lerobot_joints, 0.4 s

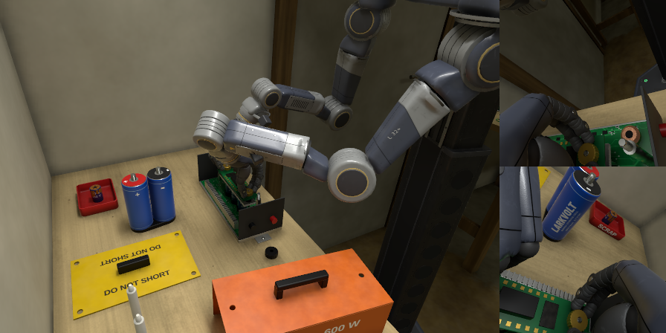R joints 43 13 -62 103 0 -73 19, 481 -132 97, 0 0 -100, 100 6 0, 17, tips 15 31 124, 24 63 125, 6 63 124, -10 43 56, -22 42 51. L joints -9 40 -15 58 45 -111 -106, 439 5 97, 0 0 -100, 73 68 0, 18, tips 15 -31 124, 23 -63 125, 6 -63 125, -10 -43 56, -22 -42 51. Torso joints 687. Base. Camera 566 731 611, -15 -84 -51, -99 16 3
{"right_j1.pos": 43.2, "right_j2.pos": 12.8, "right_j3.pos": -62.2, "right_j4.pos": 102.6, "right_j5.pos": 0.1, "right_j6.pos": -73.3, "right_j7.pos": 18.8, "right_grip.pos": 18, "right_thumb_x.pos": 15.1, "right_thumb_y.pos": 30.8, "right_thumb_z.pos": 124.0, "right_index_x.pos": 24.0, "right_index_y.pos": 62.8, "right_index_z.pos": 124.7, "right_middle_x.pos": 5.7, "right_middle_y.pos": 63.3, "right_middle_z.pos": 124.4, "right_ring_x.pos": -10.1, "right_ring_y.pos": 43.0, "right_ring_z.pos": 56.4, "right_little_x.pos": -22.1, "right_little_y.pos": 41.6, "right_little_z.pos": 50.9, "left_j1.pos": -9.4, "left_j2.pos": 40.4, "left_j3.pos": -14.9, "left_j4.pos": 58.2, "left_j5.pos": 45.4, "left_j6.pos": -110.8, "left_j7.pos": -106.2, "left_grip.pos": 18, "left_thumb_x.pos": 15.1, "left_thumb_y.pos": -30.6, "left_thumb_z.pos": 124.1, "left_index_x.pos": 23.3, "left_index_y.pos": -63.4, "left_index_z.pos": 124.8, "left_middle_x.pos": 6.5, "left_middle_y.pos": -62.8, "left_middle_z.pos": 124.9, "left_ring_x.pos": -10.5, "left_ring_y.pos": -43.0, "left_ring_z.pos": 56.0, "left_little_x.pos": -21.7, "left_little_y.pos": -41.5, "left_little_z.pos": 51.4, "t1.pos": 687.2, "forward.pos": 0.0, "left.pos": 0.0, "turn_left.pos": 0.0}

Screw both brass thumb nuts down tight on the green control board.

{"right_j1.pos": 39.2, "right_j2.pos": 13.9, "right_j3.pos": -63.1, "right_j4.pos": 102.2, "right_j5.pos": -7.8, "right_j6.pos": -77.0, "right_j7.pos": 33.6, "right_grip.pos": 2, "right_thumb_x.pos": 17.1, "right_thumb_y.pos": 44.5, "right_thumb_z.pos": 120.1, "right_index_x.pos": 22.9, "right_index_y.pos": 57.8, "right_index_z.pos": 123.7, "right_middle_x.pos": 5.5, "right_middle_y.pos": 58.2, "right_middle_z.pos": 122.6, "right_ring_x.pos": -10.3, "right_ring_y.pos": 43.2, "right_ring_z.pos": 56.3, "right_little_x.pos": -21.8, "right_little_y.pos": 41.6, "right_little_z.pos": 50.6, "left_j1.pos": -10.3, "left_j2.pos": 43.5, "left_j3.pos": -17.6, "left_j4.pos": 53.6, "left_j5.pos": 45.7, "left_j6.pos": -113.6, "left_j7.pos": -114.1, "left_grip.pos": 3, "left_thumb_x.pos": 15.1, "left_thumb_y.pos": -44.8, "left_thumb_z.pos": 120.0, "left_index_x.pos": 22.3, "left_index_y.pos": -57.4, "left_index_z.pos": 122.8, "left_middle_x.pos": 5.6, "left_middle_y.pos": -56.8, "left_middle_z.pos": 123.0, "left_ring_x.pos": -10.7, "left_ring_y.pos": -43.3, "left_ring_z.pos": 55.8, "left_little_x.pos": -21.3, "left_little_y.pos": -41.5, "left_little_z.pos": 51.3, "t1.pos": 687.5, "forward.pos": 0.1, "left.pos": 0.0, "turn_left.pos": 0.0}
